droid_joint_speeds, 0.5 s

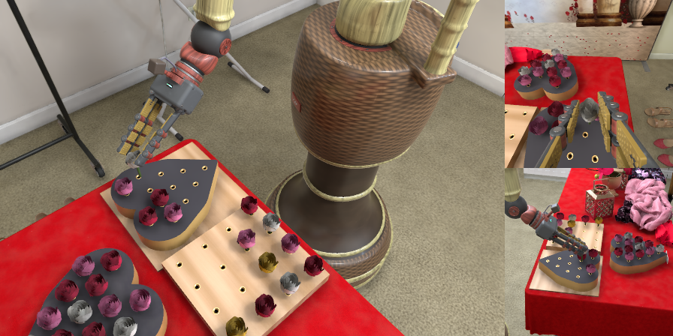R joints -6 17 45 107 152 47 6, 626 164 163, 71 43 -56, 52 -86 0, 30. Torso joints 248. Camera 561 750 747, -19 -62 -76, -96 29 0

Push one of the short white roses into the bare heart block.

[0.13, 0.14, 0.05, -0.11, -0.06, 0.09, -0.04, 0.80, 0.000]
